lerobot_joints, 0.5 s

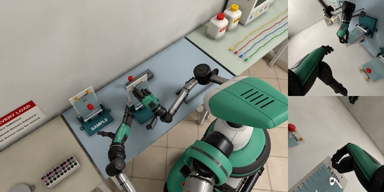R joints 84 10 -103 99 -51 -95 74, 556 92 214, 98 -19 -2, 9 37 93, 2, tips 15 38 124, 24 51 125, 5 58 125, -10 43 56, -22 42 51. L joints 100 109 -72 121 154 -44 -135, 469 327 327, 95 -18 -25, 19 98 1, 96, tips 15 27 114, 21 -121 115, 4 -122 115, -13 -122 112, -28 -117 92. Torso joints 198. Base. Camera 79 531 1201, 36 -38 -85, -76 -65 -3
{"right_j1.pos": 84.4, "right_j2.pos": 9.8, "right_j3.pos": -102.5, "right_j4.pos": 99.1, "right_j5.pos": -50.7, "right_j6.pos": -95.1, "right_j7.pos": 74.4, "right_grip.pos": 2, "right_thumb_x.pos": 14.5, "right_thumb_y.pos": 37.6, "right_thumb_z.pos": 123.9, "right_index_x.pos": 24.1, "right_index_y.pos": 51.2, "right_index_z.pos": 125.0, "right_middle_x.pos": 5.4, "right_middle_y.pos": 57.8, "right_middle_z.pos": 125.2, "right_ring_x.pos": -9.7, "right_ring_y.pos": 43.0, "right_ring_z.pos": 55.9, "right_little_x.pos": -21.9, "right_little_y.pos": 42.0, "right_little_z.pos": 50.9, "left_j1.pos": 99.5, "left_j2.pos": 109.3, "left_j3.pos": -71.7, "left_j4.pos": 120.9, "left_j5.pos": 154.5, "left_j6.pos": -44.2, "left_j7.pos": -135.5, "left_grip.pos": 100, "left_thumb_x.pos": 14.8, "left_thumb_y.pos": 27.4, "left_thumb_z.pos": 113.9, "left_index_x.pos": 21.1, "left_index_y.pos": -121.0, "left_index_z.pos": 114.6, "left_middle_x.pos": 3.7, "left_middle_y.pos": -121.7, "left_middle_z.pos": 115.3, "left_ring_x.pos": -13.0, "left_ring_y.pos": -122.4, "left_ring_z.pos": 112.0, "left_little_x.pos": -28.2, "left_little_y.pos": -117.0, "left_little_z.pos": 92.4, "t1.pos": 198.4, "forward.pos": 0.0, "left.pos": 0.0, "turn_left.pos": 0.0}

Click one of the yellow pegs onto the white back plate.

{"right_j1.pos": 84.5, "right_j2.pos": 10.3, "right_j3.pos": -102.6, "right_j4.pos": 98.8, "right_j5.pos": -50.9, "right_j6.pos": -94.6, "right_j7.pos": 74.9, "right_grip.pos": 0, "right_thumb_x.pos": 15.5, "right_thumb_y.pos": 49.6, "right_thumb_z.pos": 119.9, "right_index_x.pos": 22.0, "right_index_y.pos": 46.5, "right_index_z.pos": 123.1, "right_middle_x.pos": 5.3, "right_middle_y.pos": 48.8, "right_middle_z.pos": 121.2, "right_ring_x.pos": -9.8, "right_ring_y.pos": 43.2, "right_ring_z.pos": 55.7, "right_little_x.pos": -21.3, "right_little_y.pos": 41.2, "right_little_z.pos": 51.5, "left_j1.pos": 99.5, "left_j2.pos": 109.3, "left_j3.pos": -71.7, "left_j4.pos": 120.9, "left_j5.pos": 154.5, "left_j6.pos": -44.2, "left_j7.pos": -135.5, "left_grip.pos": 100, "left_thumb_x.pos": 14.9, "left_thumb_y.pos": 27.9, "left_thumb_z.pos": 113.4, "left_index_x.pos": 21.1, "left_index_y.pos": -120.9, "left_index_z.pos": 114.6, "left_middle_x.pos": 3.6, "left_middle_y.pos": -121.7, "left_middle_z.pos": 115.3, "left_ring_x.pos": -13.0, "left_ring_y.pos": -122.6, "left_ring_z.pos": 111.9, "left_little_x.pos": -28.6, "left_little_y.pos": -118.5, "left_little_z.pos": 91.5, "t1.pos": 198.4, "forward.pos": 0.1, "left.pos": 0.1, "turn_left.pos": 0.0}
